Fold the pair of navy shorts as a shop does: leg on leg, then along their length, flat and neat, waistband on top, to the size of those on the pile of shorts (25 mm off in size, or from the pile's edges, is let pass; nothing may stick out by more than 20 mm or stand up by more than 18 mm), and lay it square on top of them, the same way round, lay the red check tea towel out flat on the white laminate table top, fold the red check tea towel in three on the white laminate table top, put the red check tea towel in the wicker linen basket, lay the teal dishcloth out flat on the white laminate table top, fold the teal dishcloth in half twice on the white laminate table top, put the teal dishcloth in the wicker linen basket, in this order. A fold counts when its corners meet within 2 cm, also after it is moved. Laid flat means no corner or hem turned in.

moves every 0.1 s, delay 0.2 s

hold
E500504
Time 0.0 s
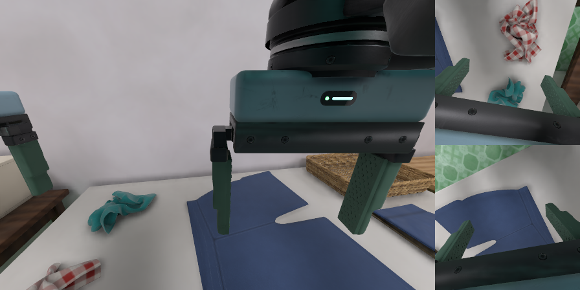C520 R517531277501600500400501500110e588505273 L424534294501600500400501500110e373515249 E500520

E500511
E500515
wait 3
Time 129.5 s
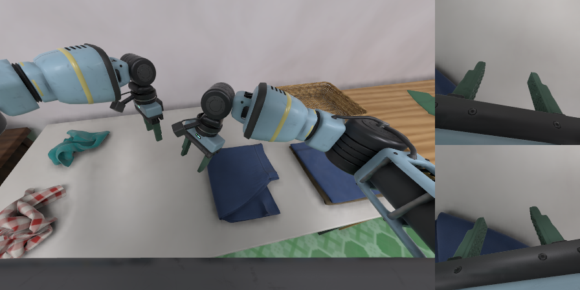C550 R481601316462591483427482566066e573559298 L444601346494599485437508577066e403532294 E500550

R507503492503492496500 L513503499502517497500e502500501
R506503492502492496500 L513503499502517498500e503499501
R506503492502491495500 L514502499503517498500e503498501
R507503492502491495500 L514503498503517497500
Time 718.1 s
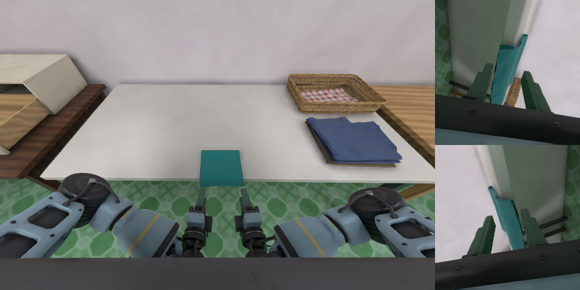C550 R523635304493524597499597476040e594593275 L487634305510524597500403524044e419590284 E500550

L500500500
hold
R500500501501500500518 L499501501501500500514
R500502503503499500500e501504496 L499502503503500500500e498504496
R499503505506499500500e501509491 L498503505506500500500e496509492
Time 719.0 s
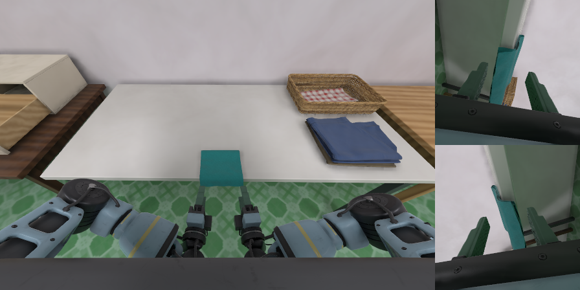C550 R523636306492517598499598482058e595596272 L486635306510517598500402517058e418593281 E500550

R499501511504500500500 L500502511504500500500e497503496
R500500511 L500501512e496502497
R500500511 L501501512e496501497
R499500512 L501500513e496501498
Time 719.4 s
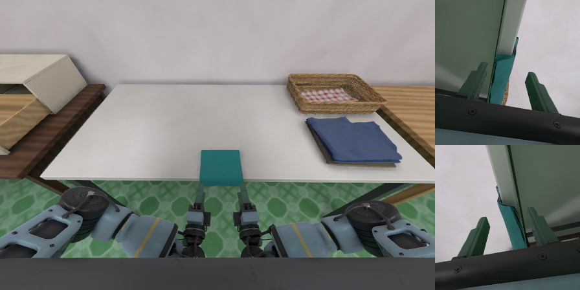C550 R523637311492505600500600495058e593599269 L485637311510505599500400505058e417596278 E500550

R499500512501500500500 L501499512501500500500e497501498
R499500510 L501500511e497502497
R499499508 L501500509e497502496
R500501505 L500501505e497502497
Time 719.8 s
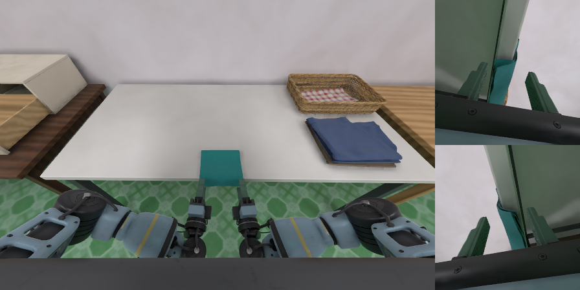C550 R522638316492504600500600496058e593598271 L486637317510504599500400504058e415597277 E500550

R500501502
R500500500
hold
hold
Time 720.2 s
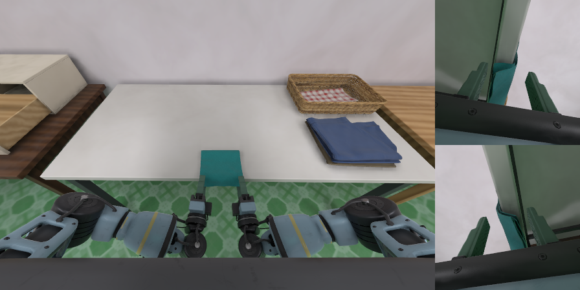C550 R522638318492503600500600496058e593597271 L486637319510504599501400504058e415598276 E500550

hold
R500498499502500500500 L501498500502500500500
R500495499504500500500 L502495500504500500500
R500495499 L502495500
R500495500 L501495500
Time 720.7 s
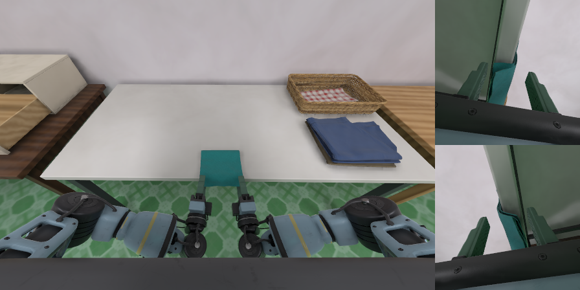C550 R522637318492502600500600498058e593597271 L486637319510502600500400502058e415598276 E500550

R500495500 L500495500
R500495500 L499495499
R500495499 L500495499
R500495499 L500496498
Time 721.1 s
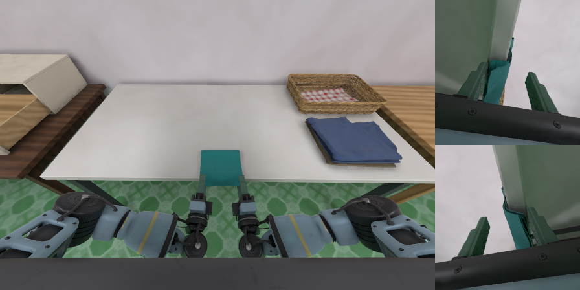C550 R522635318492500600500600500058e593597272 L486635319510500600500400500058e415598276 E500550

R500496499 L500496497
R500497499 L500496497
R500498499
hold
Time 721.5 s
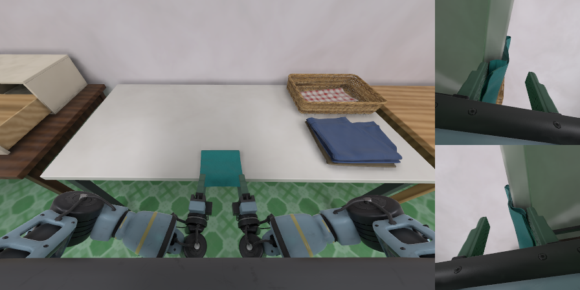C550 R522633317492500600500600500058e593596272 L486633319510500600501400500058e414597276 E500550

hold
R500499499 L500499499
R500498498 L500498497
R500497498 L500497496
R500498498 L500497496e496503496
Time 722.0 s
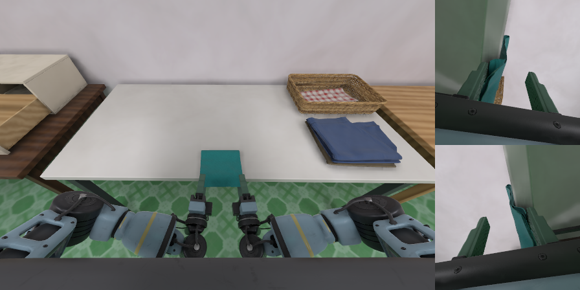C550 R522632317492500600500600500058e594596272 L486632318510500600500400500058e414597276 E500550

R500498499 L500497497e495505494
R500497498 L500497498e495504494
R500497499 L500497498
R500497499 L500496498
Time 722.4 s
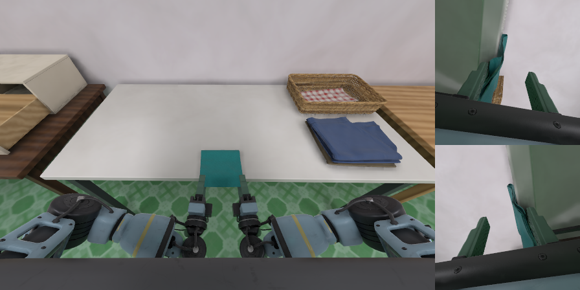C550 R522631316492500600500600500058e594596272 L486630316510500600500400500058e413598275 E500550

hold
hold
hold
R500504500500500500482 L500504500500500500482
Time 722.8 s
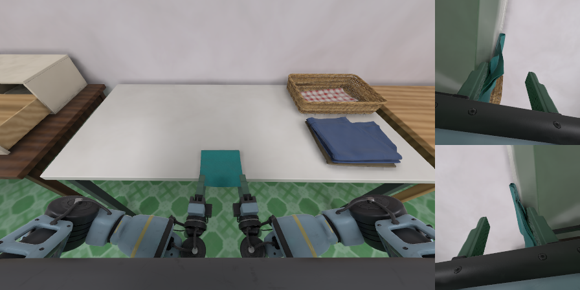C550 R522630316492500600500600500058e595596272 L486629316510500600500400500058e412599274 E500550

R500508500 L500508500
R500506500
L500502500
R500501500
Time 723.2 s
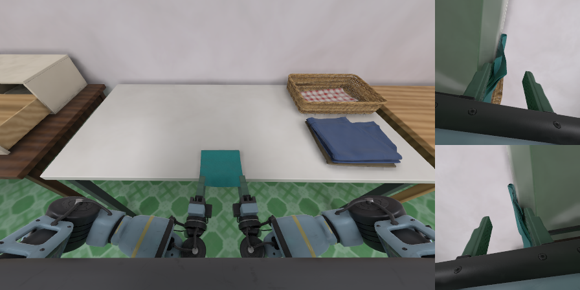C550 R522631316492500600500600500043e594597271 L486631316510500600501400500042e412599273 E500550

hold
hold
hold
R500504500500500500482 L500504501500500500482
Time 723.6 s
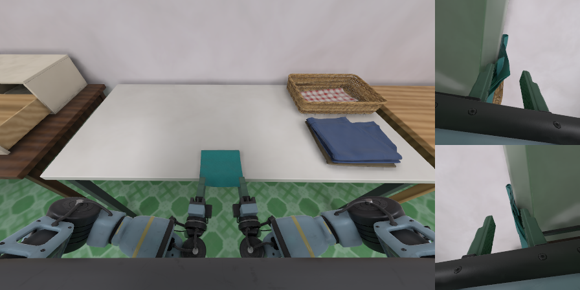C550 R522632316492500600500600500040e594597271 L486631316510500600500400500040e412599273 E500550

R500507501 L500508501
R500506501
L500502500
R500500500
hold
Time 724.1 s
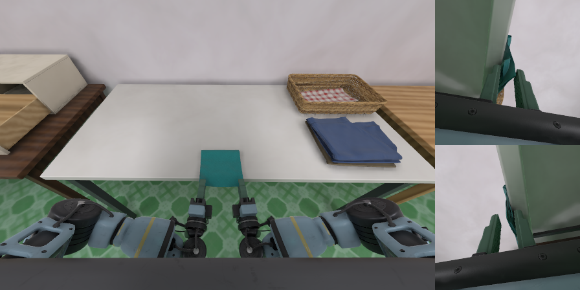C550 R522634316492500600500600500022e593598271 L486633316510500600500400500022e413600272 E500550

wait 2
R500502500500500500489e498499503 L500503500500500500490
R500504501 L500505501
R500504501 L500503501500500500494
hold
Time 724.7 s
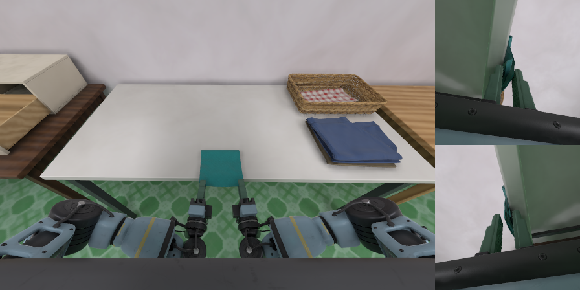C550 R522635316492500600500600500011e593597271 L486634316510500600501400500012e413600272 E500550

L500500500
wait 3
R500500500500500500494 L500500500500500500495
R500500500500500500494 L500500500500500500495
R500500500500500500495 L500500500500500500495
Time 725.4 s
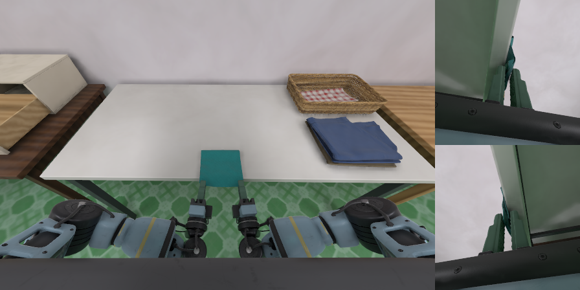C550 R522636316492500600500600500011e593598271 L486635316510500600500400500010e413601272 E500550

hold
R500500500
hold
hold
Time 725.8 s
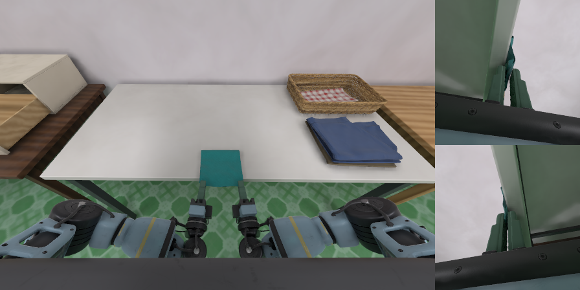C550 R522635316492500600500600500004e593598271 L486635316510500600500400500006e413601272 E500550

hold
hold
L500500500500500500490
hold
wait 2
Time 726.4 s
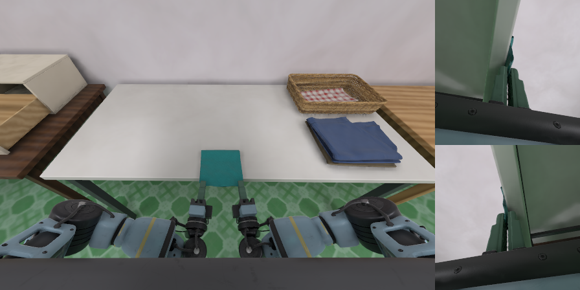C550 R522635316492500600500600500004e593598271 L486635316510500600500400500004e413601272 E500550

hold
R500497500497500499500 L500497500498500500500
R500493501494500500500 L500494500494500500500
R500488502492500500500 L500490500492500500500
R500487503490500500500 L500488501490500500500
R500487504488500500500 L499488504488500500500e491487508
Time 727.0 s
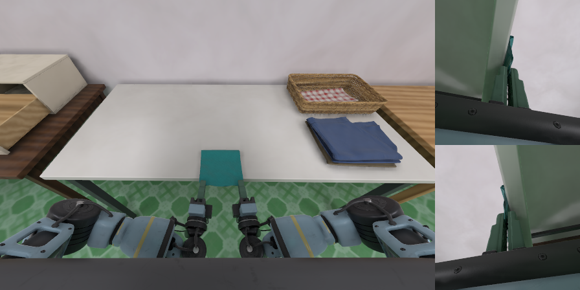C550 R522634316492504600500600496004e594596272 L486633316510504599500400504004e412600273 E500550

R501488505487500500500 L500488506487500500500e492485509
R500487506487500500500 L500487506487500500500e493486508
R500487506486500500500 L500487505486500500500e493487508
R500487505486500500500 L500487505486500500500
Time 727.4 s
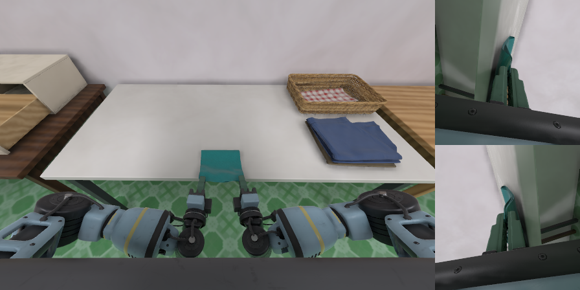C550 R522629318492521597500598479004e598591274 L486628318510521597500402521004e408595276 E500550

R500487505487500500500 L500486505487500500500
R500489504489500500500 L500488504489500500500
R500492503492500500500 L500492503492500500500
R500496501e500493505 L500496502496500500500
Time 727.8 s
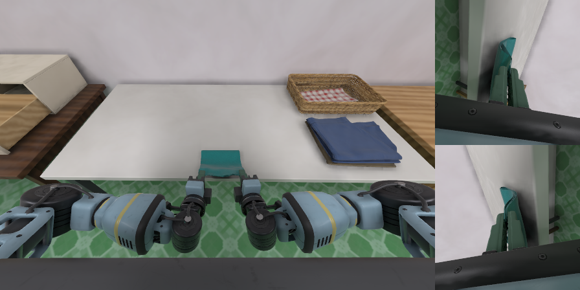C550 R522623320492540591500591460004e601585277 L486622320510540591500408540004e406590279 E500550

R500498501499500500500
R500500500
hold
hold
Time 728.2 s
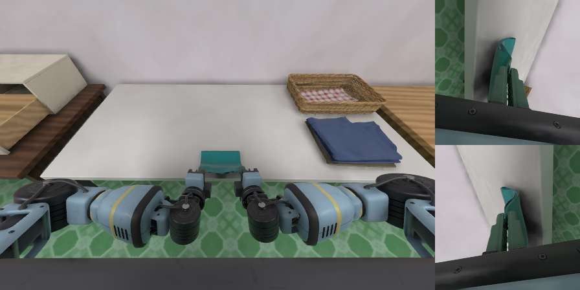C550 R522621321492547588500588453004e602582279 L486620321510547588500412547004e405588280 E500550

hold
R500496502497500500500 L500496501497500500500
R500491503494500500500 L500490503494500500500
R500484504491500500500 L500484505490500500500
R500481505488500500500 L500481505488500501500
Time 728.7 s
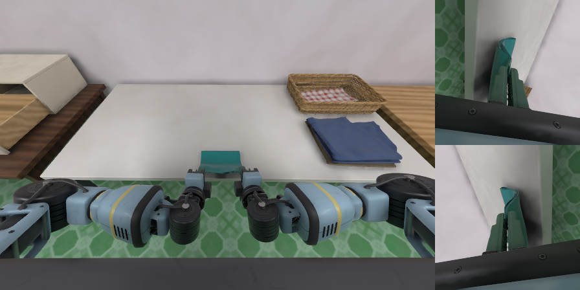C550 R522620321492548587500588452004e602581279 L486620321510548587500412548004e405587280 E500550

R500479505487500500500 L500479505487500501500e500481512
R500479505487500500500 L500478505487500500500e501480512
R500479505486500500500 L500479505487500500500e501482511
R500480504486500500500 L500480504486500500500e503484510
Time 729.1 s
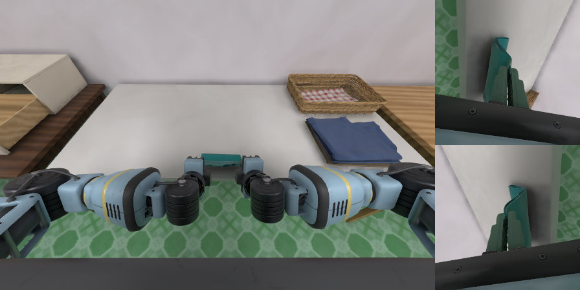C550 R522614323492560580500580440004e603575282 L486613322510559580501420560004e405581284 E500550

R500480502487500500500 L500479503486499500500e504484509
R500478501488500500500 L500478502487500500500
R500477500489500500500 L500477501489500500500
R499478499490501500500 L500477499491500500500
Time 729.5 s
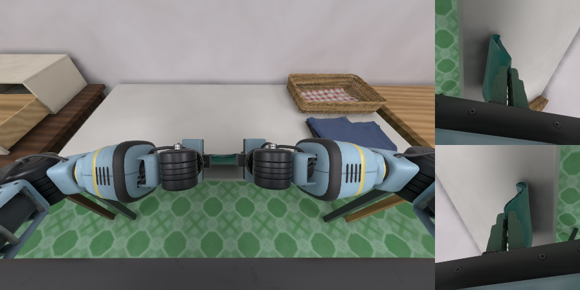C550 R523603325492576565500565424004e603566285 L486603325509576565501435576004e406573289 E500550

R500476498490501500500 L500476498491500500500
R500476497490500500500e497482506 L500476497490500500500
R500476497491500500500e497482506 L501476496490500500500e504477509
R500476496491500500500e496484505 L500476496491500501500e502470509
